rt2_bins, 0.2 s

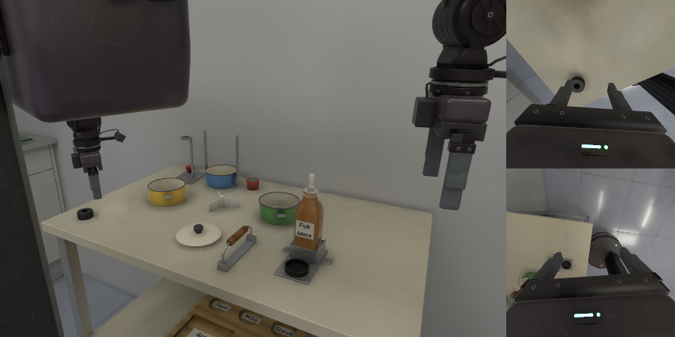R 374 -336 303, 0 0 -100, -85 -53 0, 110. L 167 490 92, 1 -1 -100, -22 -97 1, 66. Base. Camera -115 -494 478, 63 70 -33, 74 -67 0

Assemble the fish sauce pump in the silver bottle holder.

0 128 128 128 128 128 128 0 115 152 121 129 128 134 102 128 128 128
